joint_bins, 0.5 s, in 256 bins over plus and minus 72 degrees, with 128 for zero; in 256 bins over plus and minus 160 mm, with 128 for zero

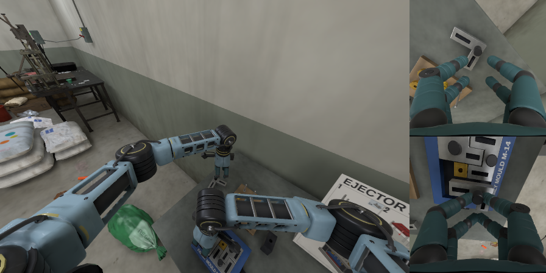R joints 65 10 -90 115 -115 95 123, 276 53 87, 0 3 -100, -94 33 1, 8, tips 19 -12 130, 19 12 130, -19 4 130, -19 -5 130. L joints 74 14 -83 65 -106 87 65, 550 57 82, 0 1 -100, 97 24 0, 27, tips 19 21 131, 19 -22 131, -19 -21 131, -19 21 131. Torso joints 761. Base. Camera 138 23 623, 76 20 -62, 26 -97 0

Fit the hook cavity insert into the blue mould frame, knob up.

126 129 126 126 127 126 126 0 128 128 128 128 128 128 128 128 128 128 128 128 128 128 128 128 128 128 128 61 128 128 128 128 128 128 128 128 128 128 128 128 128 128 128 128
